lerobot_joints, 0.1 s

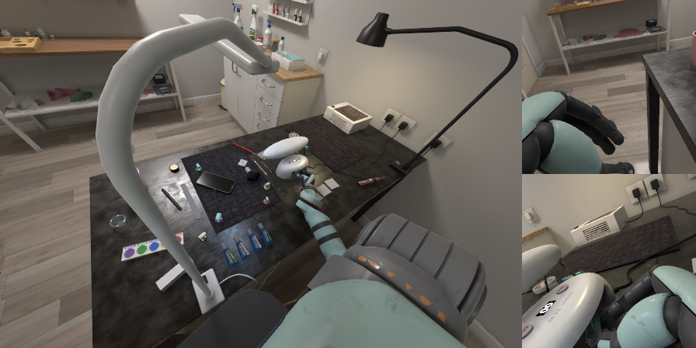R joints -9 14 25 105 -25 -40 147, 395 -570 28, 92 -20 -34, -21 -98 0, 0, tips 13 29 105, 14 45 106, 6 37 59. L joints 5 23 26 127 86 -103 57, 418 311 117, 10 -56 -82, -99 -17 0, 17, tips 13 -24 104, 20 -54 105, 6 -54 106. Torso joints 208. Base. Head -40 41. Camera 142 -55 578, 46 -49 -74, -64 -76 11
{"right_j1.pos": -9.3, "right_j2.pos": 13.6, "right_j3.pos": 24.7, "right_j4.pos": 105.2, "right_j5.pos": -25.1, "right_j6.pos": -40.0, "right_j7.pos": 147.1, "right_grip.pos": 0, "right_thumb_x.pos": 12.7, "right_thumb_y.pos": 29.3, "right_thumb_z.pos": 104.7, "right_index_x.pos": 14.2, "right_index_y.pos": 44.7, "right_index_z.pos": 105.8, "right_middle_x.pos": 5.7, "right_middle_y.pos": 36.6, "right_middle_z.pos": 58.9, "left_j1.pos": 4.7, "left_j2.pos": 23.2, "left_j3.pos": 25.9, "left_j4.pos": 127.2, "left_j5.pos": 85.7, "left_j6.pos": -102.6, "left_j7.pos": 56.6, "left_grip.pos": 21, "left_thumb_x.pos": 12.6, "left_thumb_y.pos": -24.4, "left_thumb_z.pos": 104.1, "left_index_x.pos": 19.6, "left_index_y.pos": -54.0, "left_index_z.pos": 105.0, "left_middle_x.pos": 5.9, "left_middle_y.pos": -54.3, "left_middle_z.pos": 105.7, "t1.pos": 208.2, "forward.pos": 0.0, "left.pos": 0.0, "turn_left.pos": 0.0, "pan.pos": -40.5, "tilt.pos": 40.7}

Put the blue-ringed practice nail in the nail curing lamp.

{"right_j1.pos": -7.0, "right_j2.pos": 14.8, "right_j3.pos": 24.2, "right_j4.pos": 103.3, "right_j5.pos": -24.9, "right_j6.pos": -41.1, "right_j7.pos": 147.7, "right_grip.pos": 0, "right_thumb_x.pos": 12.6, "right_thumb_y.pos": 33.6, "right_thumb_z.pos": 103.3, "right_index_x.pos": 13.9, "right_index_y.pos": 40.4, "right_index_z.pos": 104.0, "right_middle_x.pos": 5.7, "right_middle_y.pos": 36.5, "right_middle_z.pos": 59.5, "left_j1.pos": 4.7, "left_j2.pos": 23.2, "left_j3.pos": 25.9, "left_j4.pos": 127.2, "left_j5.pos": 85.7, "left_j6.pos": -102.6, "left_j7.pos": 56.6, "left_grip.pos": 22, "left_thumb_x.pos": 12.6, "left_thumb_y.pos": -24.2, "left_thumb_z.pos": 104.1, "left_index_x.pos": 19.6, "left_index_y.pos": -54.0, "left_index_z.pos": 105.0, "left_middle_x.pos": 5.9, "left_middle_y.pos": -55.0, "left_middle_z.pos": 105.1, "t1.pos": 208.1, "forward.pos": 0.0, "left.pos": 0.0, "turn_left.pos": 0.0, "pan.pos": -40.3, "tilt.pos": 40.7}
